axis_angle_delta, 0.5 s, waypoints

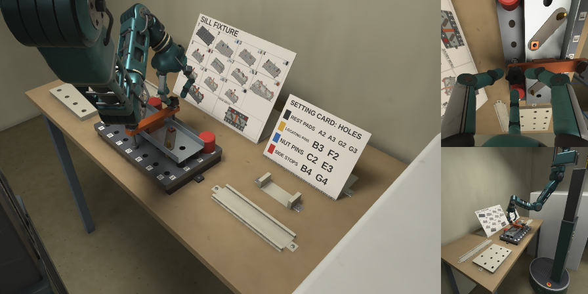R 393 336 163, 1 0 -100, -92 40 -1, 45, tips 0 -31 152, 26 15 152, -27 16 152. Base. Camera -11 -527 776, 42 63 -66, 84 -55 1

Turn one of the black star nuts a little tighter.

position: 3.3 0.2 8.0; rotation: -0.53 0.79 0.30 0.1; gripper: 4.6; thumb: 0.0 0.0 0.0; index: 0.1 0.0 0.0; middle: -0.1 0.0 0.0
base: 0.0 0.0 0.0
